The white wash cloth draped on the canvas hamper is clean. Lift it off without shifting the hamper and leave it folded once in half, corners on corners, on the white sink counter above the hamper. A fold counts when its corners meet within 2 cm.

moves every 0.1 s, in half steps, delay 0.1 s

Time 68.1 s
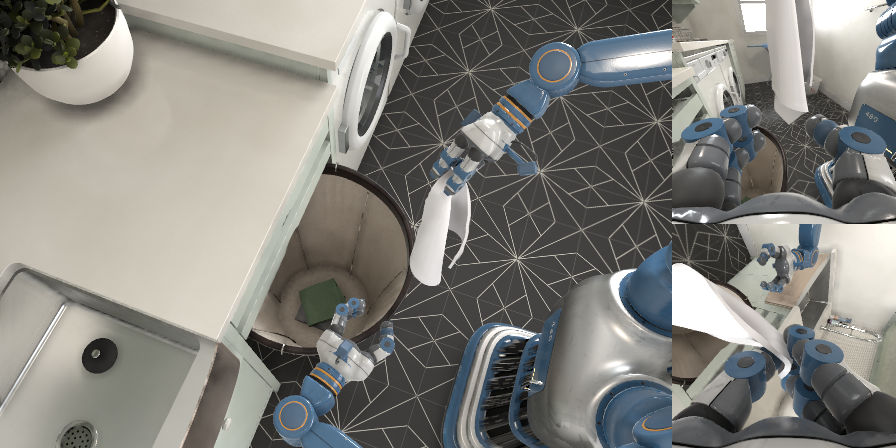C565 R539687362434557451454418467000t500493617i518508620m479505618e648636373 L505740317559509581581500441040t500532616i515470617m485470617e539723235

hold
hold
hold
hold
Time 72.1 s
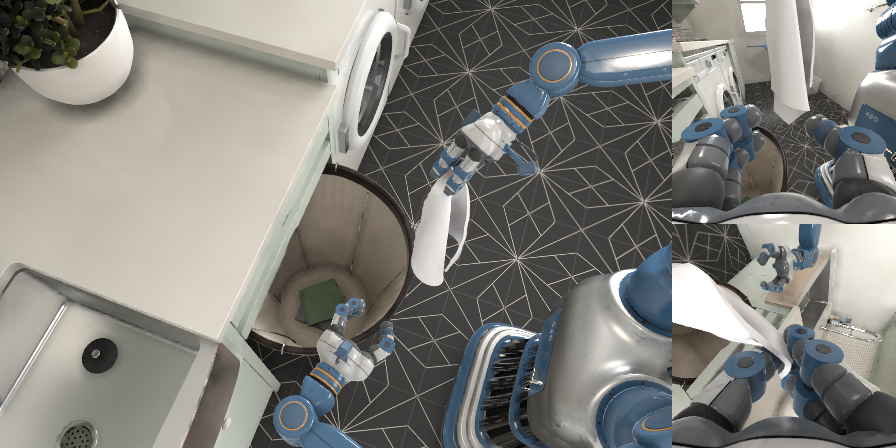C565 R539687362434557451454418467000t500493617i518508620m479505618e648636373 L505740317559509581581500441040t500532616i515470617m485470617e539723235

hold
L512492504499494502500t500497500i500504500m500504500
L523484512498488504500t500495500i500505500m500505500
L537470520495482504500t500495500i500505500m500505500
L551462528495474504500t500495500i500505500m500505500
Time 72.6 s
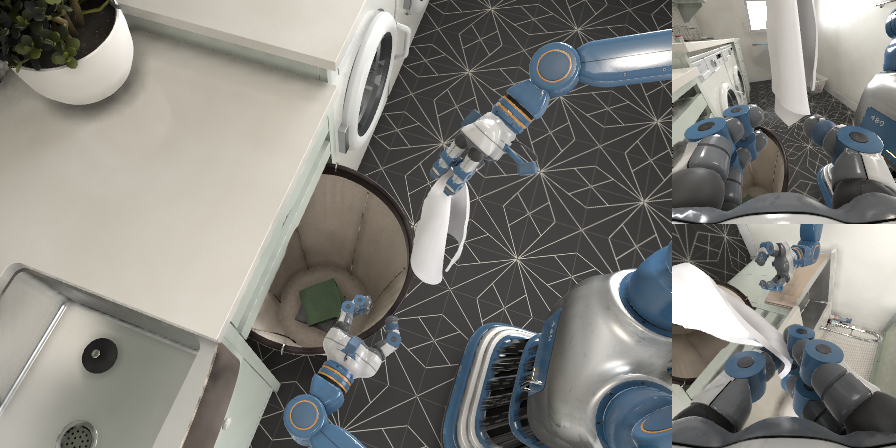C565 R538687362434557451454418467000t500493617i518508620m479505618e648636373 L509737319553511584584501446034t500529616i515473618m485472618e541722230

L561456531494470506500t500495500i500505500m500505500
L563454530493470508500t500498499i500502499m500502499
L564456533493470508500t500494498i500506498m500506498
L563456534494470506500t500499499i500502499m500502499
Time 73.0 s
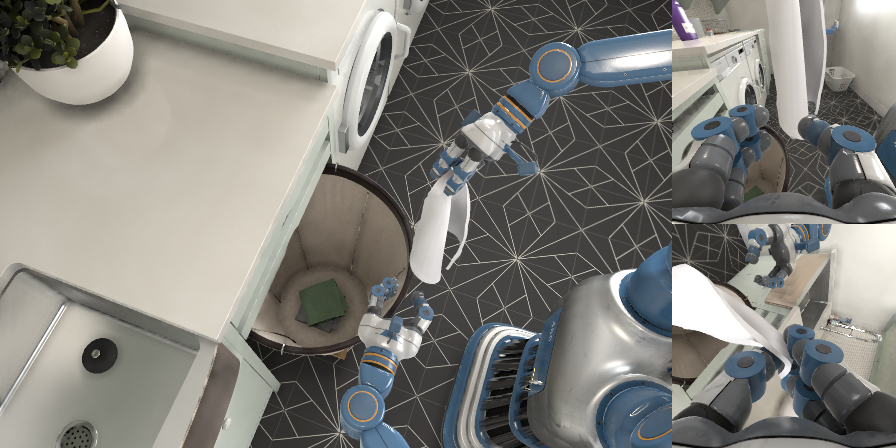C565 R539687362434557451454418467000t500493617i518508620m479505618e648636373 L522728326533517593594503466025t500525616i515477617m485477617e548711215

L563456532494470506500t500496499i500504499m500504499
L563458532494472506500t500494497i500505498m500505498
L557470533495478504500i500505498
L548484533498484504500t500503501i500498501m500498501
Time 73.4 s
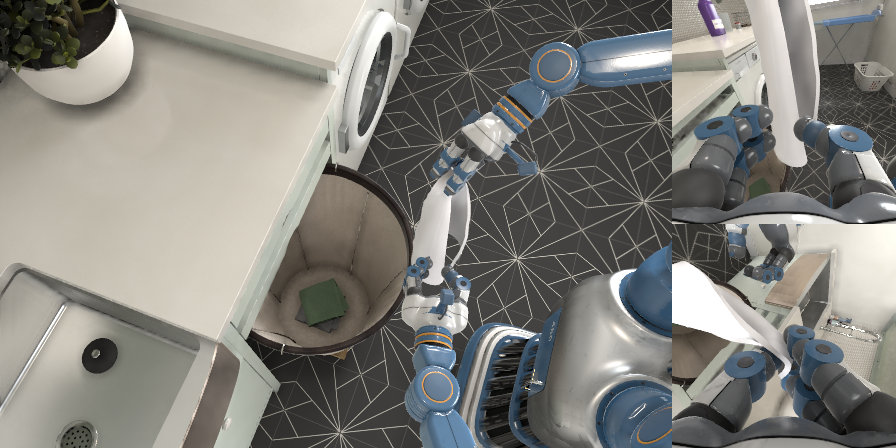C565 R539687362434557451454418466000t500493617i518508620m479505618e648636373 L536719333512523597599507486016t500520613i515482616m485481616e554697208

L539496533t500504503i500496502
L535504532499498502500
L529508531
L528510529500500500500m500499501
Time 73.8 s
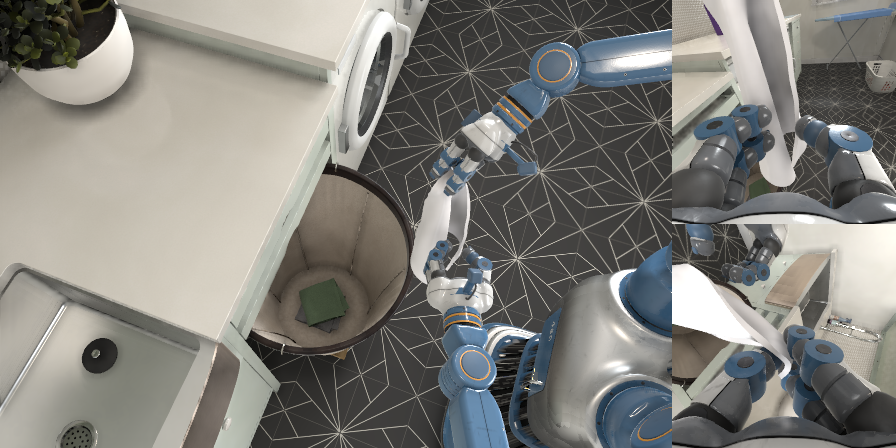C565 R539687362434557451454418467000t500493617i518508620m479505618e648636373 L544719341506524597599508492021t500522615i515479617m485479617e553691212

L525508525
L524506522
L523506521
L521506520
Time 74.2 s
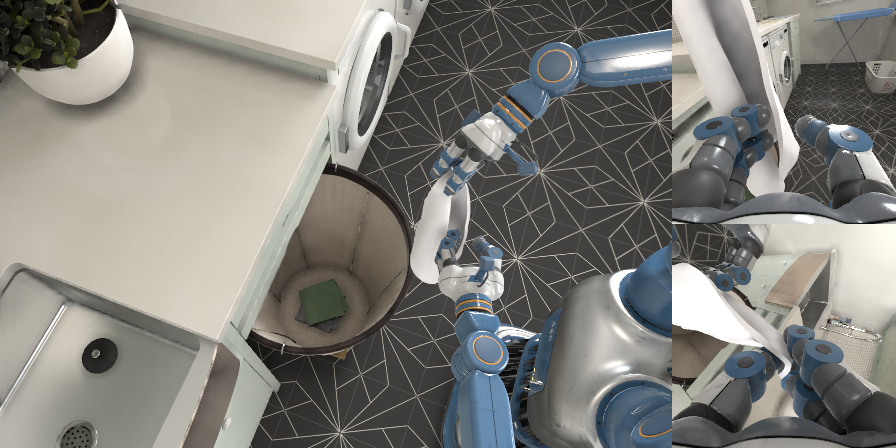C565 R539687362434557451454418467000t500493617i518508620m479505618e648636373 L550720346506523597599508492022t500523616i515479617m485478617e550691217

L515506515
L509504509
L506500506
hold
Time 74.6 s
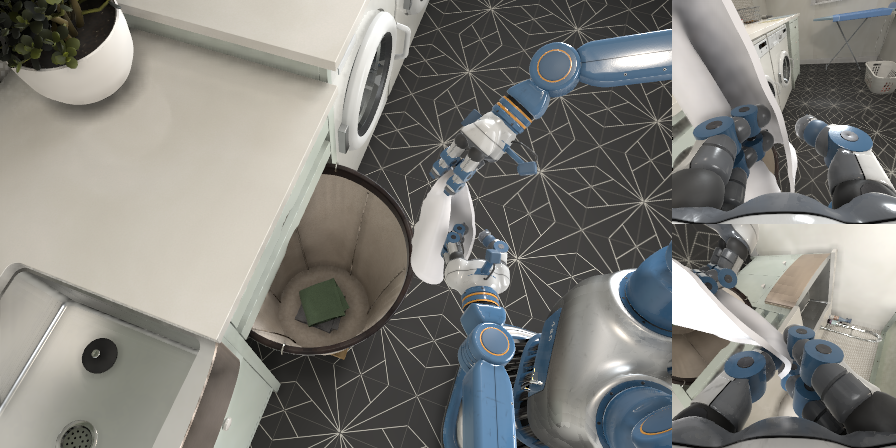C565 R539687362434557451454418467000t500493617i518508620m479505618e648636373 L553722349506523597599508492022t500523616i515479617m485478618e548691221

hold
hold
hold
hold
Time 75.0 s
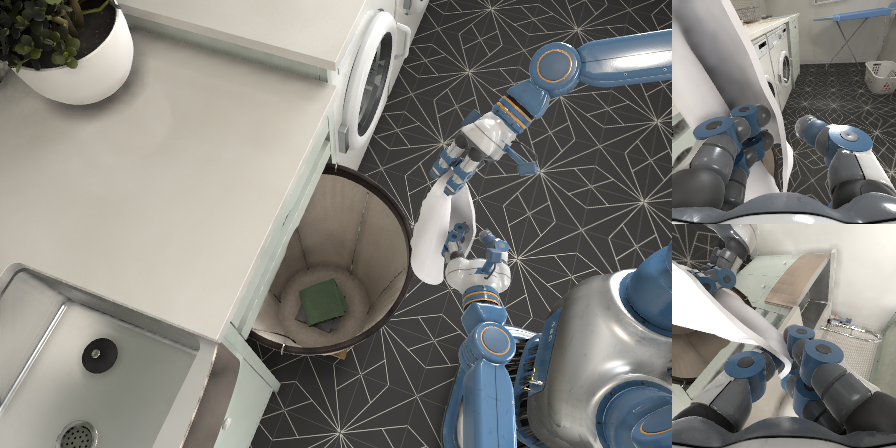C565 R539687362434557451454418467000t500493617i518508620m479505618e648636373 L553721349506524597599508492022t500523616i515479617m485478618e548691221

hold
hold
hold
hold
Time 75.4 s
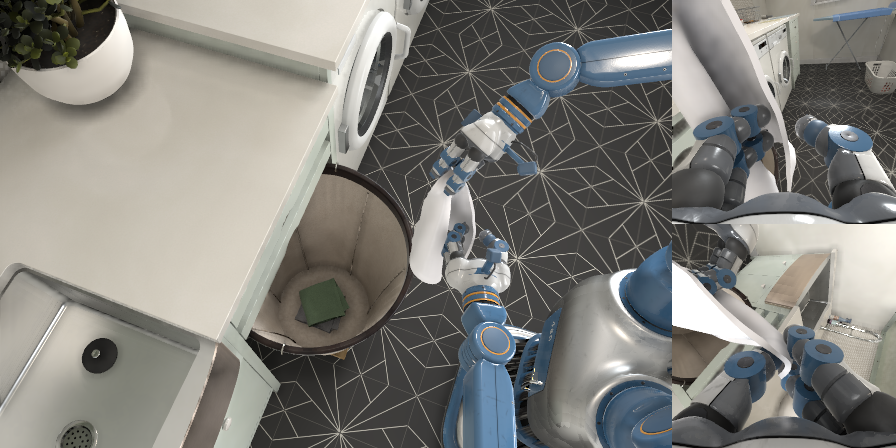C565 R539687362434557451454418467000t500493617i518508620m479505618e648636373 L553721349506524597599508492022t500523616i515479617m485478618e548691221

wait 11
L500500500m500501500
L501506498t500499500i500501500
L499512497t500496498i500503499m500504498
L497522496t500498500i500502500m500502500
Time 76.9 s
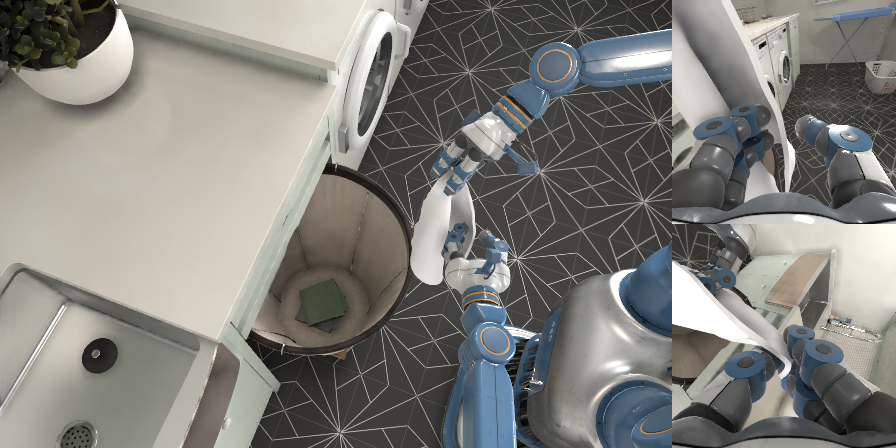C565 R539687362434557451454418467000t500493617i518508620m479505618e648636373 L553722349506524597599508492021t500523616i515479617m485479618e548691221

L498532495t500498499m500502499
L498538495t500494497i500505498m500505498
L498542495t500501500i501500500m501500500
L497542494t500497499i500503499m500503499
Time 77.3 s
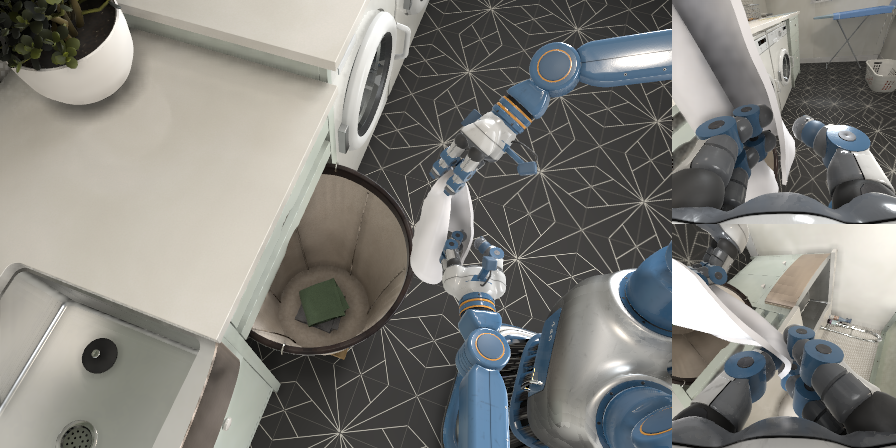C565 R539687362434557451454418467000t500493617i518508620m479505618e648636373 L552729348506523597599508492015t500519615i515481617m485482616e546697220

L498542492t500494497i500505497m500505497
L499540493t500492496i500507497m500507497
L498536495t500503503i500499502m500499502
L497526496t500504503i500497502m500497502
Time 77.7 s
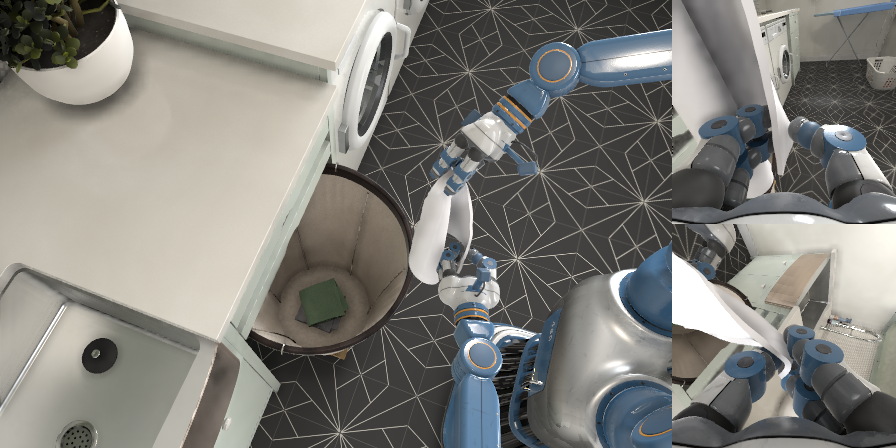C565 R539687362434557451454418467000t500493617i518508620m479505618e648636373 L552738347506523597599508492006t500514612i515486615m485486614e546706219

L499516497t500501501i500500501m500499501
Lt500503501i500498501m500497501
Lt500502501m500498501
hold
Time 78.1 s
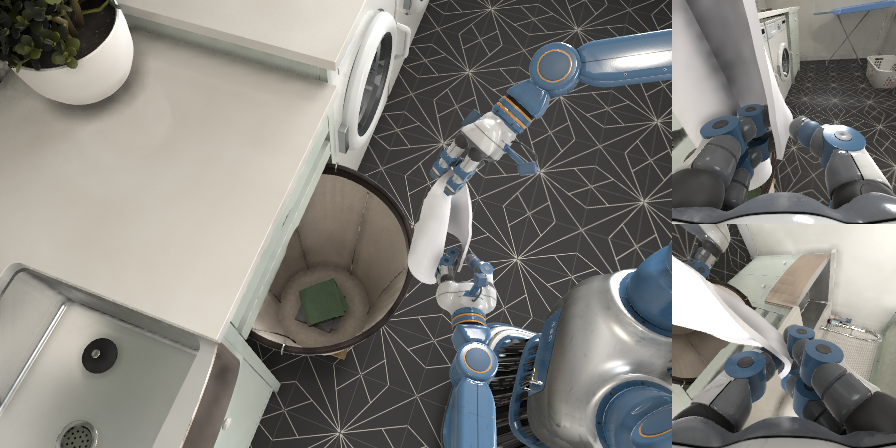C565 R539687362434557451454418467000t500493617i518508620m479505618e648636373 L551742346506523597599508492011t500517615i515484616m485484616e546710219

hold
hold
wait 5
L498500495t500499500i500501500m500501500
L496500491t500496500i500504500m500504500
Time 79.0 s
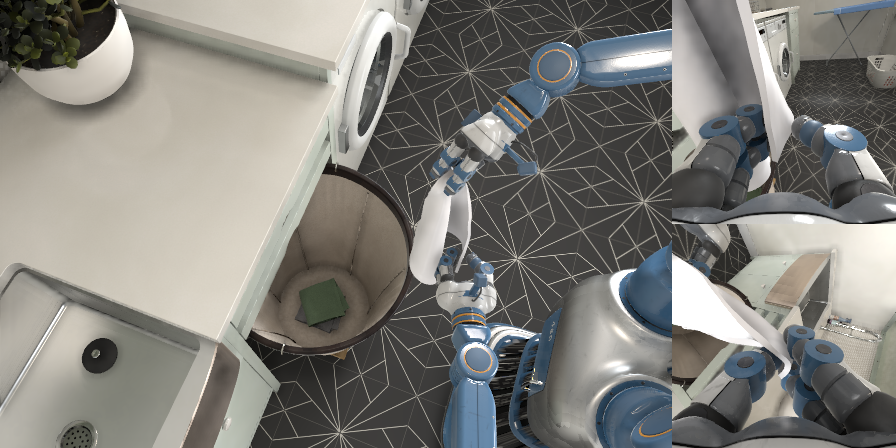C565 R539687362434557451454418467000t500493617i518508620m479505618e648636373 L551742346506524597599508492013t500519615i515483617m485483617e546710219

hold
Lt500496500i500505502m500505501
Lt500496500i500506503m500506503
Lt500496500i500507501m500506502
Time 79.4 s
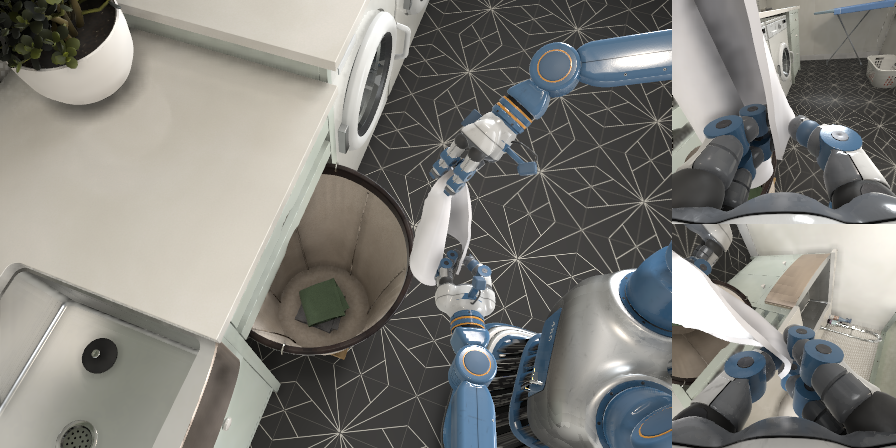C565 R539687362434557451454418467000t500493617i518508620m479505618e648636373 L551742345506524597599508492007t500515616i515486618m485486618e546710217

Lt500496501i500507499m500507500
Lt500495501i500506498m500507498
Lt500495500
Lt500494499i500505498m500505498
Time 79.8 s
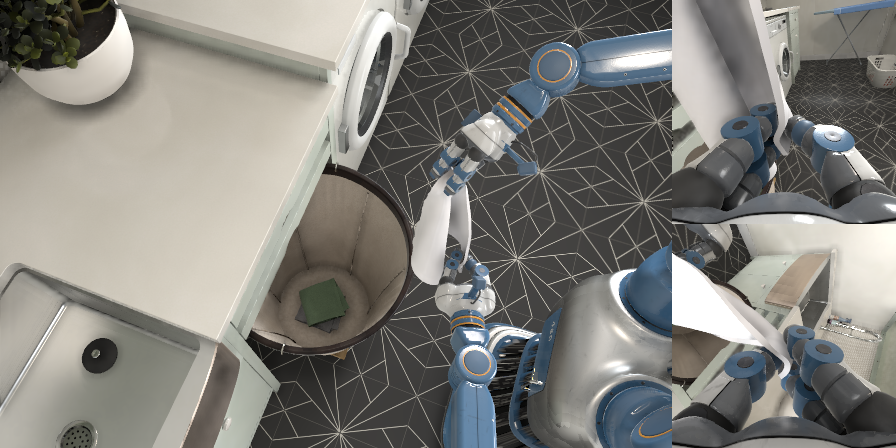C565 R539687362434557451454418467000t500493617i518508620m479505618e648636373 L551742345506524597599508492000t500512617i515490620m485490621e546710218

Lt500498499
Lt500496498i500502499m500502499
Lt500490494i499507497m500508497
Lt500484489i499513493m500513493
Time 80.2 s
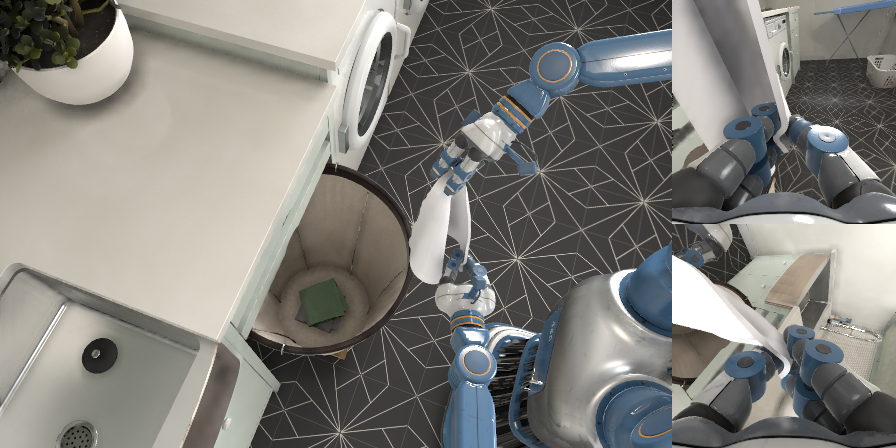C565 R539687362434557451454418467000t500493617i518508620m479505618e648636373 L551742345506524597599508492000t500511618i516490621m484490621e546710218

Lt500480486i499516491m500516491
Lt500481486m501516491
hold
hold
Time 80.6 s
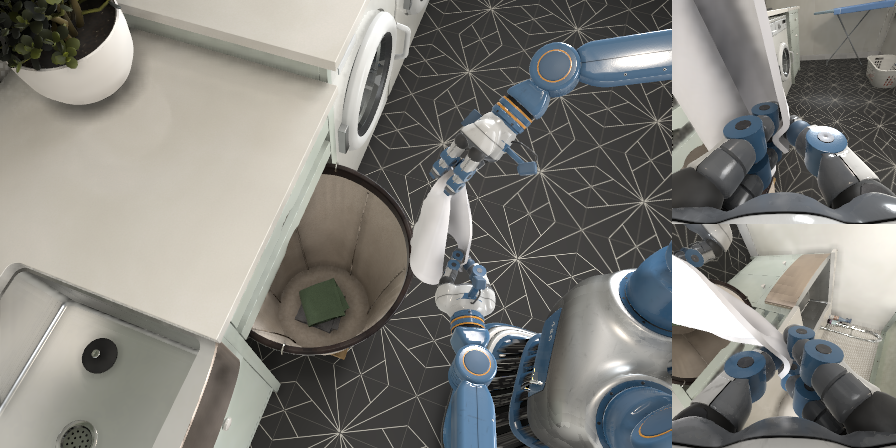C565 R539687362434557451454418467000t500493617i518508620m479505618e648636373 L551742345506524597599508492000t500508616i517491620m482491620e546710218

hold
hold
hold
Lt500484488
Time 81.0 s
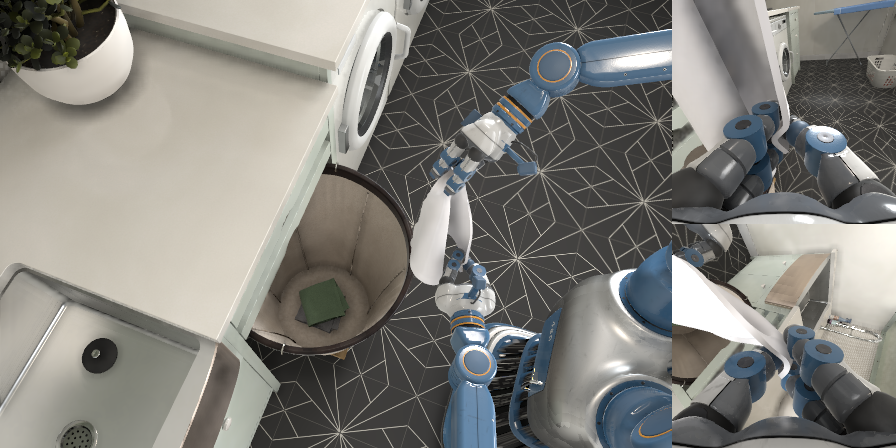C565 R539687362434557451454418467000t500493617i518508620m479505618e648636373 L551742345506524597599508492000t500507616i518491620m481492619e546710218

hold
hold
hold
hold
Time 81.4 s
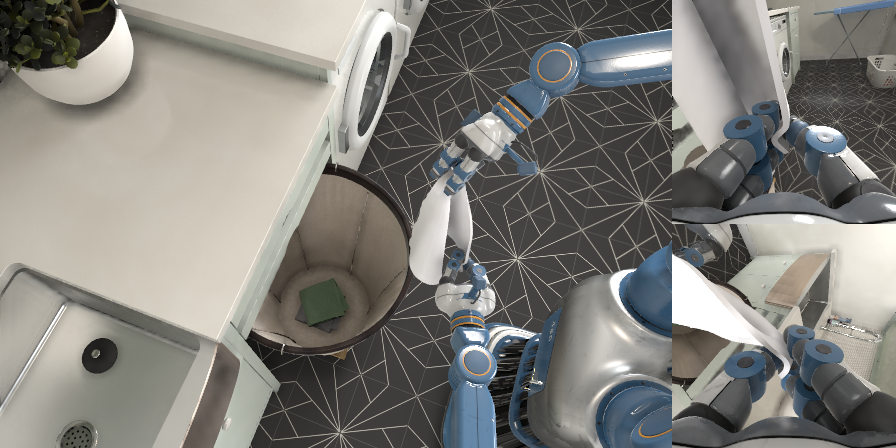C565 R539687362434557451454418467000t500493617i518508620m479505618e648636373 L551742345506524597599508492000t500507616i518491620m481492619e546710218

hold
hold
hold
hold
hold
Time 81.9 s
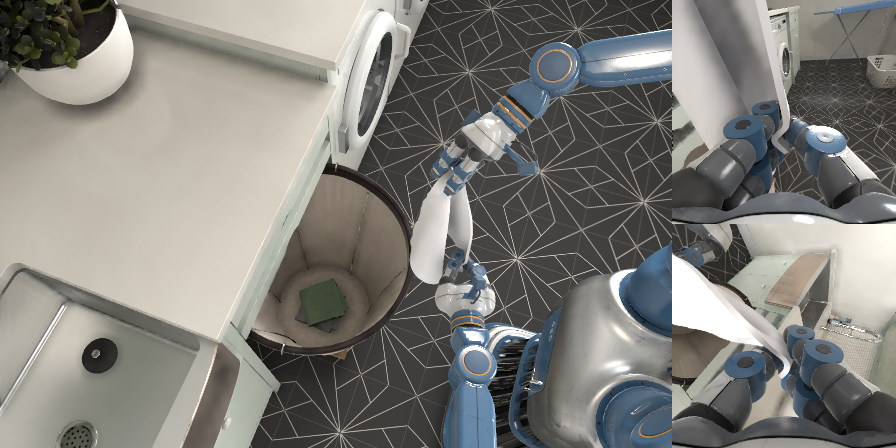C565 R539687362434557451454418467000t500493617i518508620m479505618e648636373 L551742345506524597599508492000t500507616i518491620m481493619e546710218

hold
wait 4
R497498501 L496494498499500502500
R494498503499502502500 L490490497498498504500
R490496506500506504500 L481484497496496507500
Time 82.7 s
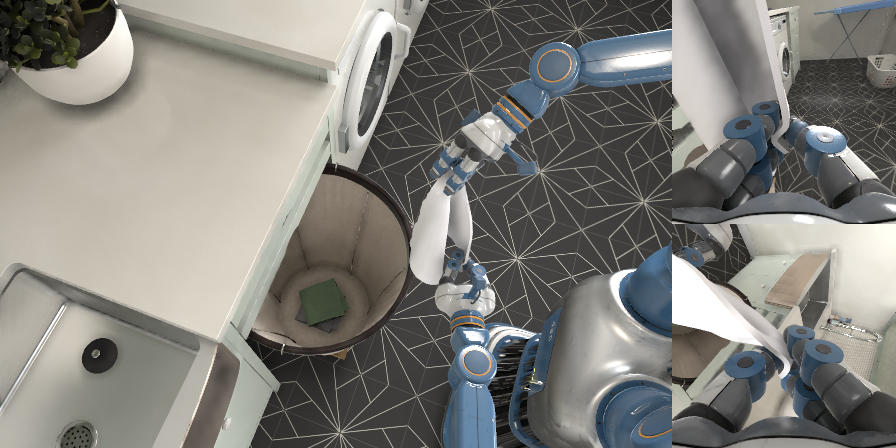C565 R538687362434557451454418467000t500493617i518508620m479505618e648636373 L550742345506524597599509492000t500507616i518491620m481493619e546709217

R487494507500508504500 L475476496496494512500
R484492509499508506500 L467470494494492515500
R477492513498510508500 L459464492493490517500
R473490517498514508500 L451456489492488519500
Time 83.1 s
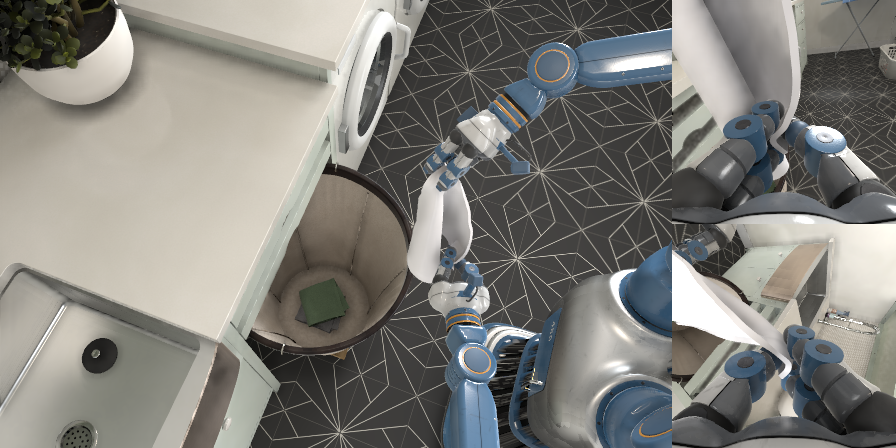C565 R535685364429554455455416469000t500493617i518508620m479505618e647637374 L545737344500527596599517496000t500507616i518491620m480493619e547700218

R468488517499516511500 L445448488490488522500
R464486519498518512500 L436442488487486527500
R460486524498518512500 L429436489487484529500
R457486525498518512500 L427434488487482529500
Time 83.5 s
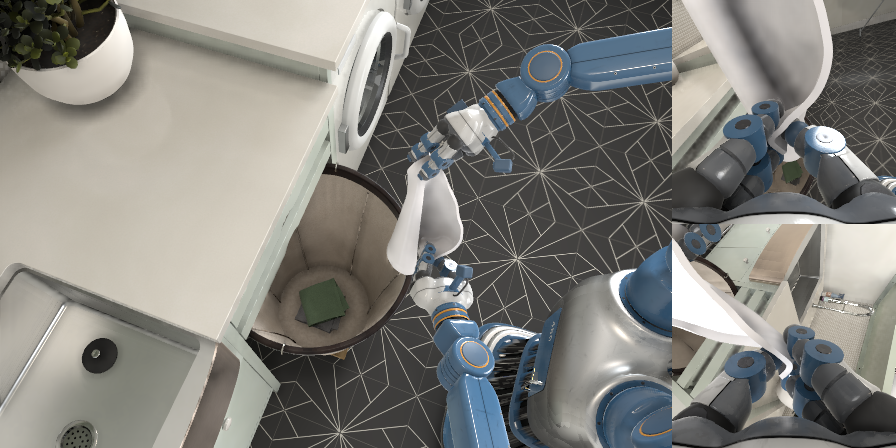C565 R528683368421548463459412476000t500493617i518508620m479505618e645637375 L532726342485533593594533503000t500506616i518491620m480493619e553682219

R456486522499520515500 L425432487487482532500
R456484522499522515500 L424432484487482532500
R457484525499520515500 L424434484486482531500
R455484524497520514500 L425434487486482531500
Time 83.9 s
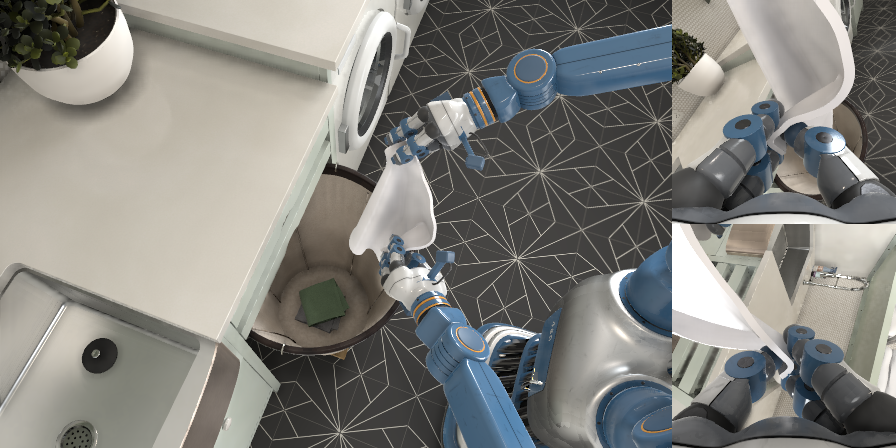C565 R518680373411539475465408483000t500493617i518508620m479505618e640639378 L515711339465536586583555511000t500506615i518491620m480493619e562663225

R458484523497520514500 L427434488487484529500
R467484519498516512500e481518526 L440446488489486524500
R476492514499512506500e484510512 L456460490492488519500
R477494508500510504500e480500491 L464466492493490517500
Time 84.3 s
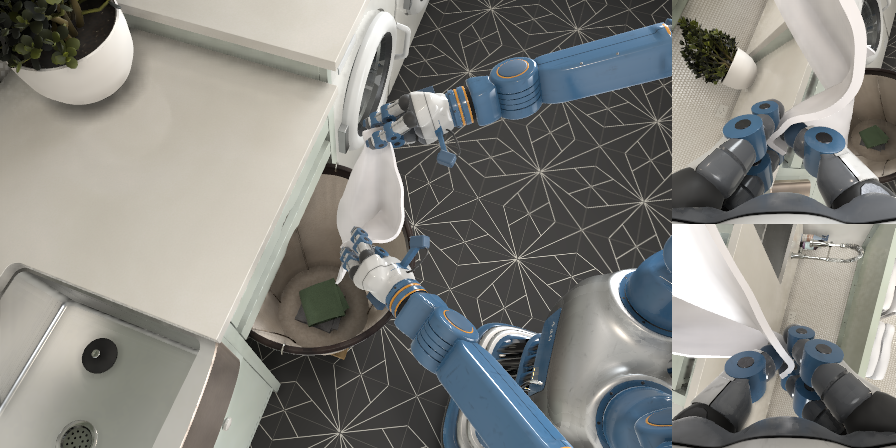C565 R509677378405529486472405489000t500493617i518508620m479505618e636643383 L500698336447535578568572513000t500505615i519491620m479493619e569651234

R477492513499510506500 L461464492493490517500
R470486518499514511500 L446454491490488522500
R460484524499518515500 L433442489487484527500
R454484525499520515500 L428442490487484529500
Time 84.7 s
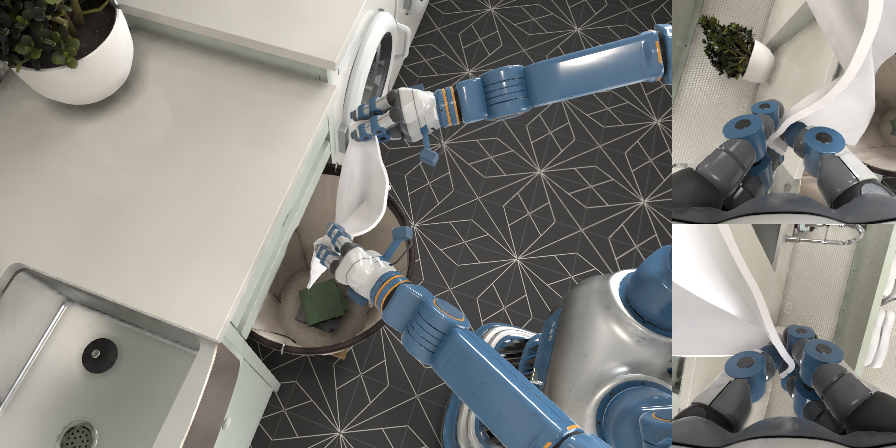C565 R503676381403524494476403492000t500493617i518508620m479505618e630642379 L490689334437531571555582514000t500505615i519491620m479493619e572647240

R453486529498520512500 L429448493488484530500
R450488525498518512500 L430458499487484527500
R449490522499518511500 L433464502489486524500
R446492523499516511500e436512447 L434472508489486524500
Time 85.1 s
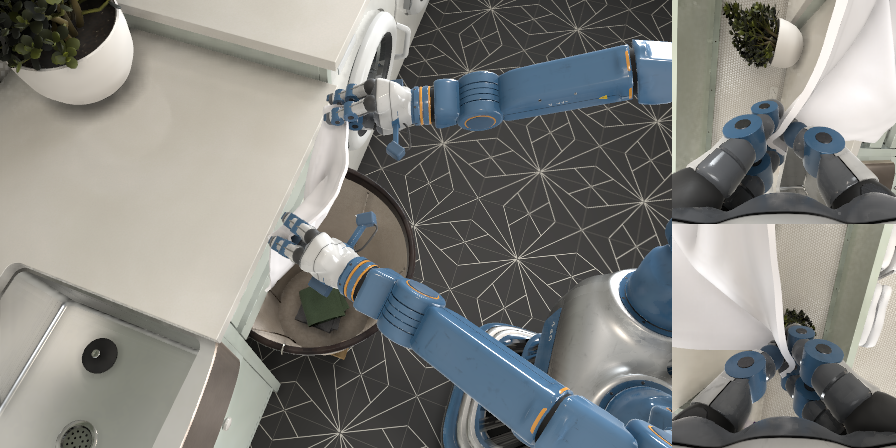C565 R493673386401514508485401496000t500493617i518508620m479505618e619642370 L474677333423522560535593511000t500505615i519491620m479493619e571645251

R445494522499516511500e433520448 L433480509490486522500
R445496522499514511500e433528452 L438486514491488520500
R445498522497512510500e435534456 L443492517492490519500
R448498520498512508500e439538462 L448498520493490517500
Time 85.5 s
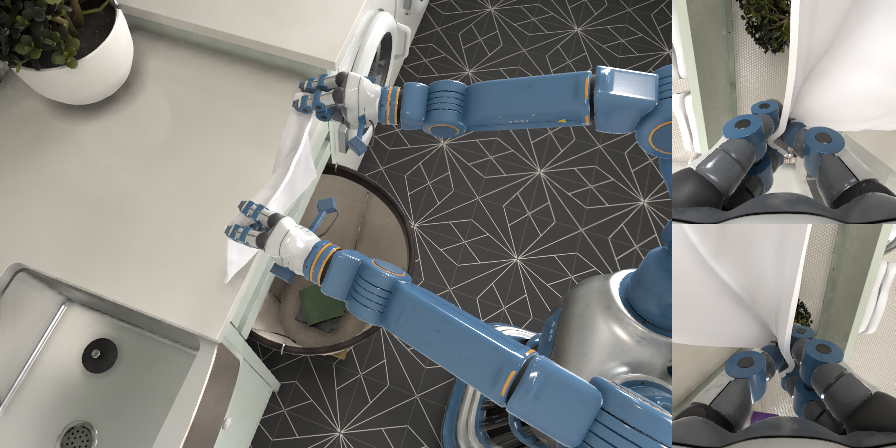C565 R480672392402507519492400498000t500493617i518508620m479505618e605646360 L459672336415512551518598506000t500504614i519491620m478494619e566649262

R454500518499510506500e445538468 L454502518494492515500
R460500515499508506500e453538474 L460500515495492513500
R466500513499508506500e459536480 L467498511496494512500
R474500511500506504500e466532484 L474500511495496509500
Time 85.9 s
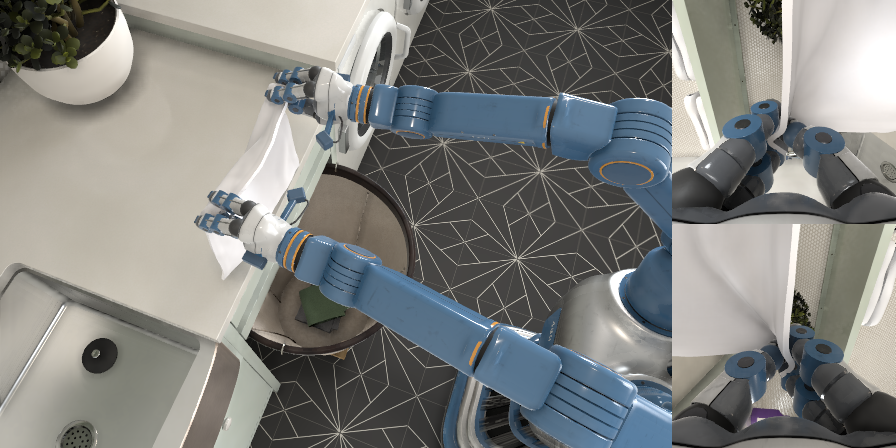C565 R470672395403503525497400500000t500494617i518508620m479505618e593654353 L448672340411504545506600502000t500504614i519491620m478494618e560656272

R479500509501504503500e474528486 L478500506496496507500
R485500506499504502500e480522487 L487500507500496504500
R492498502 L493498505501498503500
R497498501 L497498501
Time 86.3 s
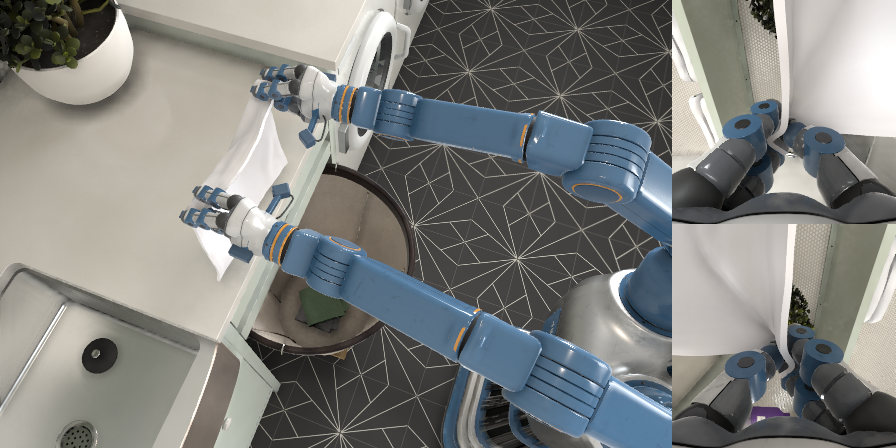C565 R464672398404501529499400500000t500494617i518508620m479505618e587660350 L443672342410501543501600500000t500504614i519491620m478494618e557660277

R500500500
hold
hold
hold
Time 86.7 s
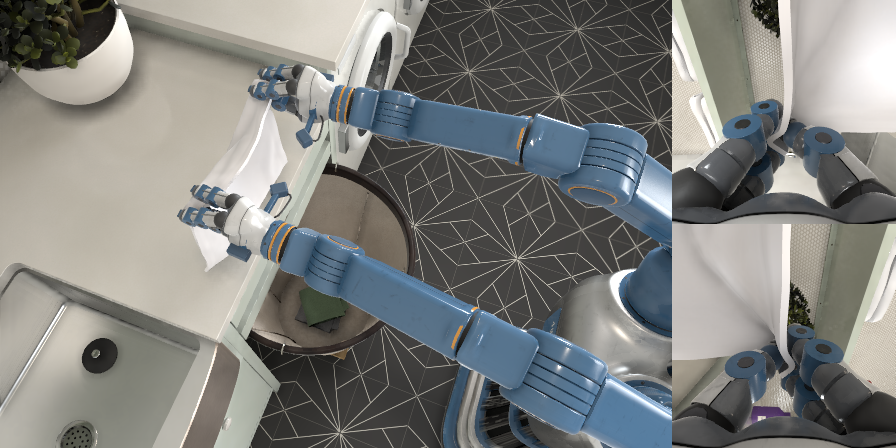C565 R464672398404501529500400500000t500494617i518508620m479505618e586661350 L442672342410500543500600500000t500504614i519491620m478494618e556661278

hold
R502498501
R504498502 L503496499
hold
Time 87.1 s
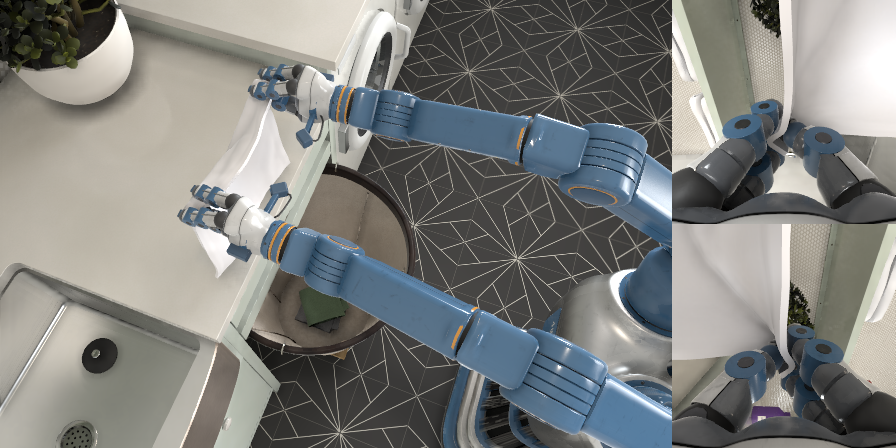C565 R464672398404501529499400500000t500494617i518508620m479505618e586661350 L442672342410500543500600500000t500504614i519491620m478494618e556661278

hold
R501498498
hold
hold
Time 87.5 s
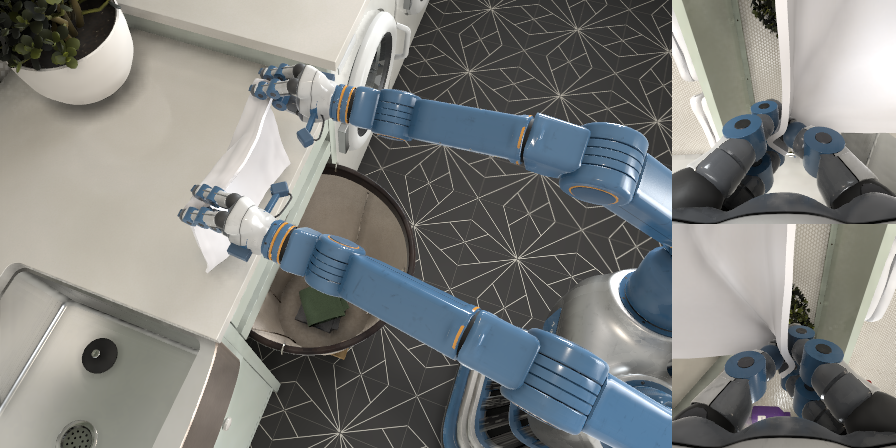C565 R464672398404501529500400500000t500494617i518508620m479505618e586661350 L443672342410500543500600500000t500504614i519491620m478494618e557661278

hold
hold
hold
hold
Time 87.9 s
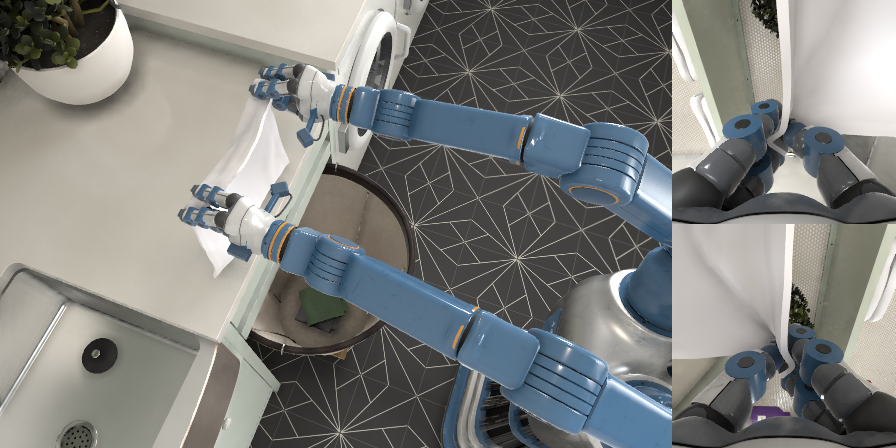C565 R464672398404501529500400500000t500494617i518508620m479505618e586661350 L443672342410500543500600500000t500504614i519491620m478494618e557661278

hold
hold
hold
hold
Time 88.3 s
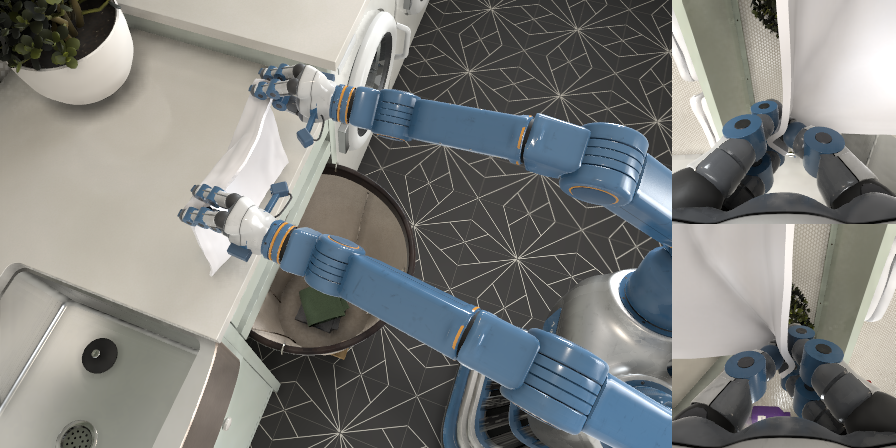C565 R464672398404501529500400500000t500494617i518508620m479505618e586661350 L443672342410500543500600500000t500504614i519491620m478494618e557661278

hold
hold
hold
hold
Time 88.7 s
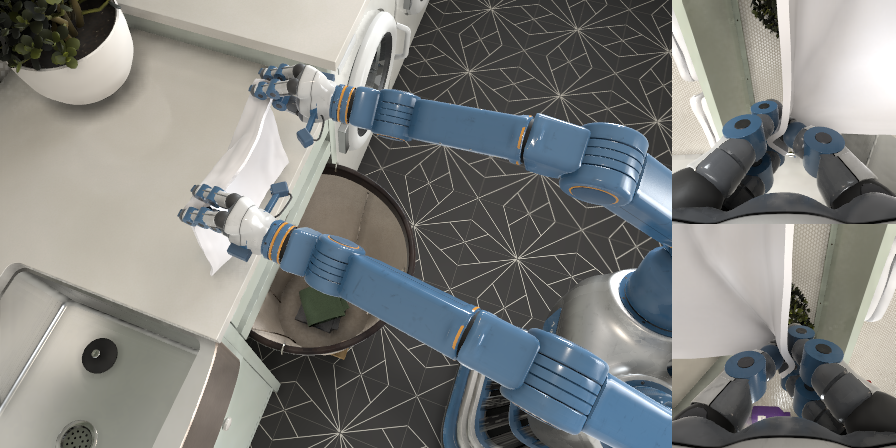C565 R464672398404501529500400500000t500494617i518508620m479505618e586661350 L443672342410500543500600500000t500504614i519491620m478494618e557661278

hold
hold
hold
hold
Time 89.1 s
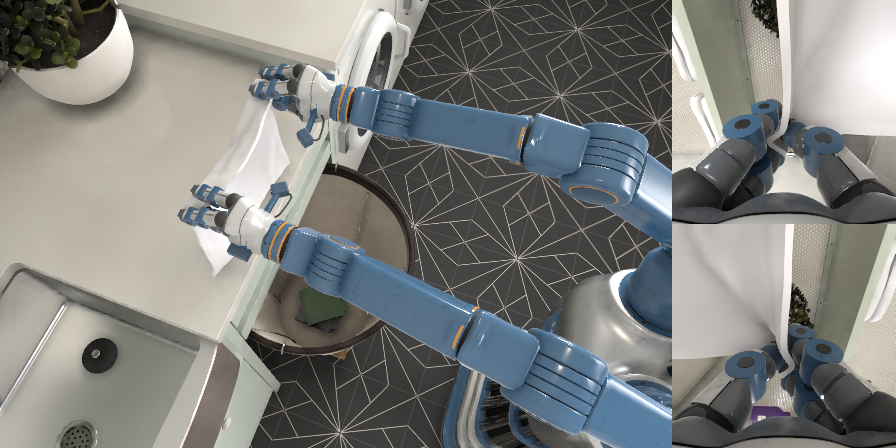C565 R464672398404501529500400500000t500494617i518508620m479505618e586661350 L443672342410500543500600500000t500504614i519491620m478494618e557661278

hold
hold
hold
L503500499
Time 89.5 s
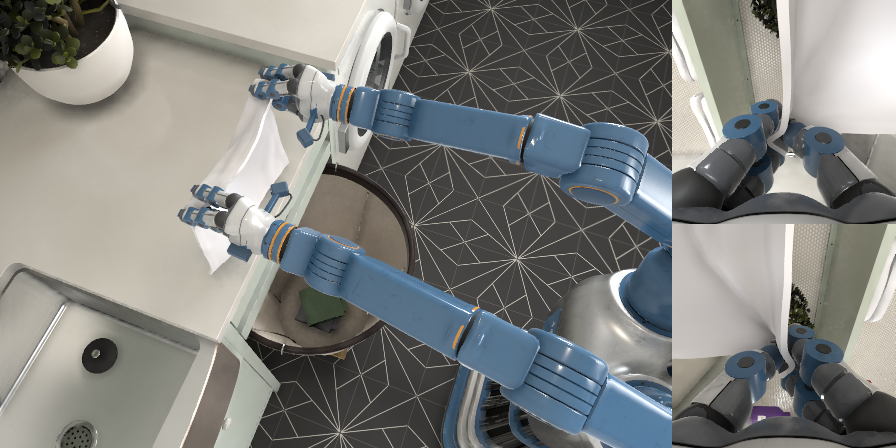C565 R464672398404501529500400500000t500494617i518508620m479505618e586661350 L443672342410500543500600500000t500504614i519491620m478494618e557661278

R500500500500498500500 L504502497
R497502501500494500500e496504507 L506504497
R496504503501492503500e497506510 L508504498499500502500
R497506501501492503500 L510504499
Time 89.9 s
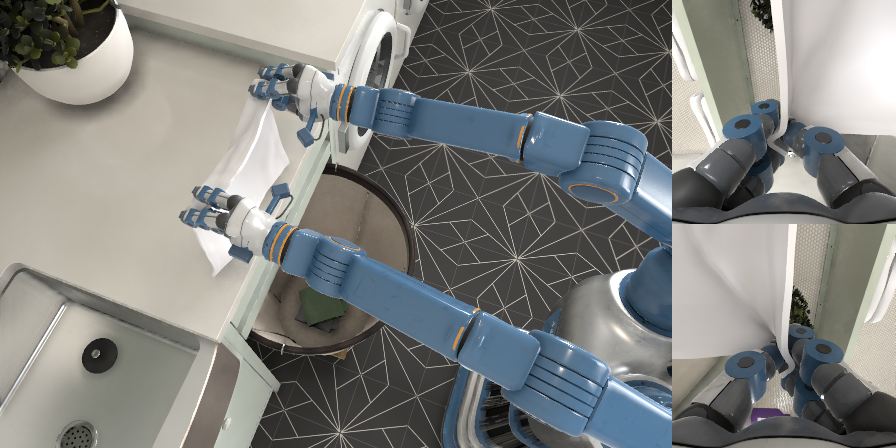C565 R464672398404501527499400500000t500494617i518508620m479505618e586661351 L443673341410500543500600500000t500504614i519491620m478494618e557660277

R497504501500492500500 L509504496
R497502501500492500500 L509504496
R497504501500494500500 L508506498
R497506501500494500500 L508508498
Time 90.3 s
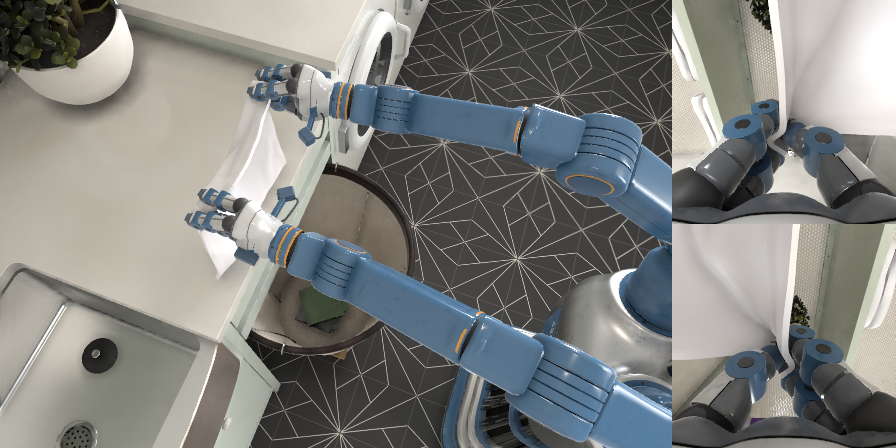C565 R463674398402500521500400500000t500494617i518508620m479505618e586662355 L445674341410500543500600500000t500504614i519491620m478494618e558659275

R497510501500494500500 L505510498500498500500
R499514502 L501514498
R497518501 L495518502
R493522501 L487522502
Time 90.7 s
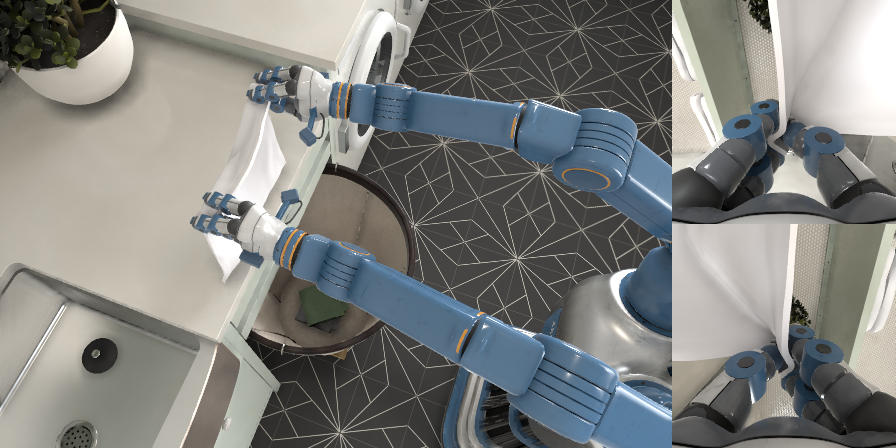C565 R462676399402500518500400500000t500494617i518508620m479505618e585663358 L446676341409500542500600500000t500504614i519491620m478494618e558659275

R491524504 L483524507
R490528506 L479526509
R485532506 L474532511
R475544509 L460546515
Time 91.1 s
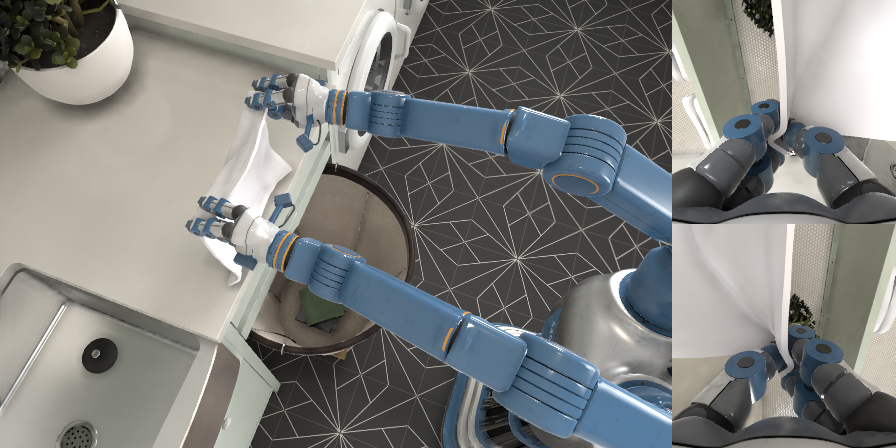C565 R460682399402500518500400500000t500494617i518508620m479505618e583667358 L442682342409500542500600500000t500504614i519491620m478494618e554663277

R460562515 L449560518
R451574519 L442572523
R452580517 L443580521
R464590512 L459592517
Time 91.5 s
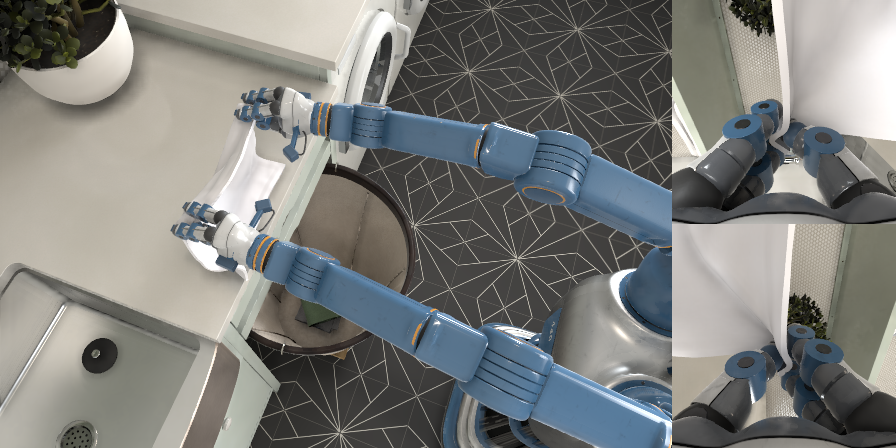C565 R452695402402500518500400500000t500494617i518508620m479505618e575683362 L431695346409500542500600500000t500504614i519491620m478494618e546680284

R478600511 L472600510
R490588506 L486588504
R497566501 L497568501
R502532496 L503532499
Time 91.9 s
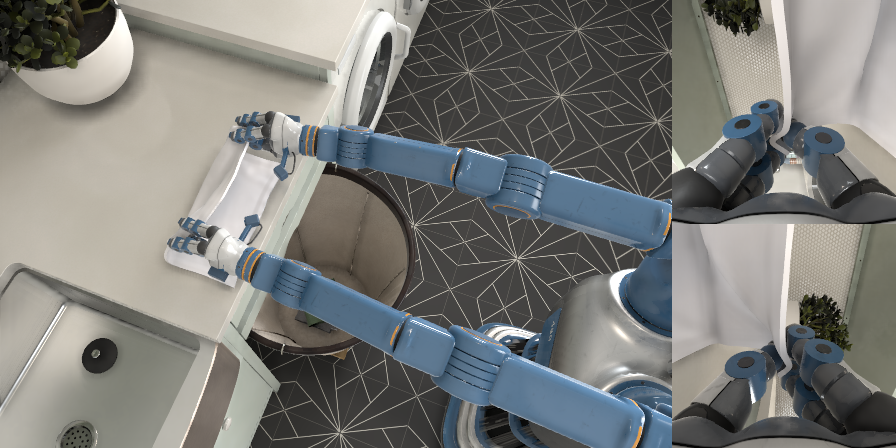C565 R446716405402500518500400500000t500494617i518508620m479505618e571707367 L424716349409500542500600500000t500504614i519491620m478494618e542705290

hold
hold
L502498501
hold
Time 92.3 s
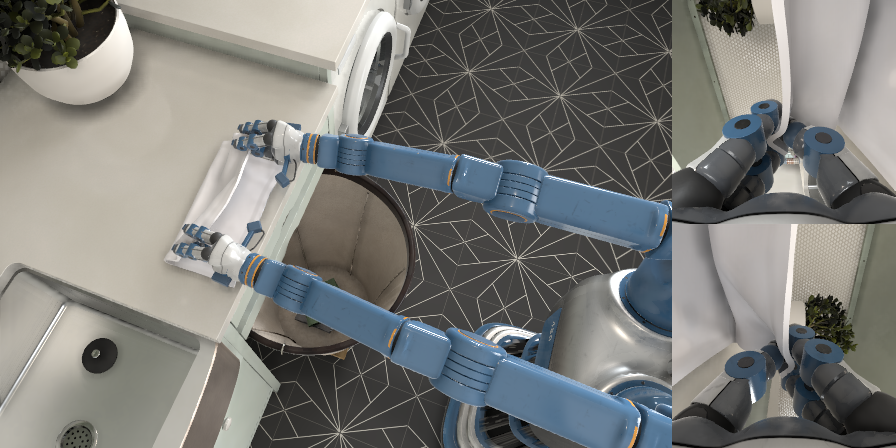C565 R446720405402500518500400500000t500494617i518508620m479505618e571710367 L424720349409500542500600500000t500504614i519491620m478494618e541708291

hold
hold
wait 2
R504504497499500497500 L505506498497500496500
R507512495498500492500 L510512494495500493500
